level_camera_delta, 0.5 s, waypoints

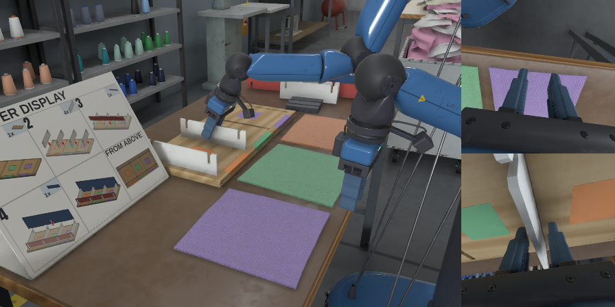R -64 473 1121, -38 90 20, -46 0 -89, 30. L 214 398 631, -6 100 4, -52 0 -86, 30. Base. Camera 527, 0 44 90, 100 1 0

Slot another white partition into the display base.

R502458502500500500500 L500500500 B500500500
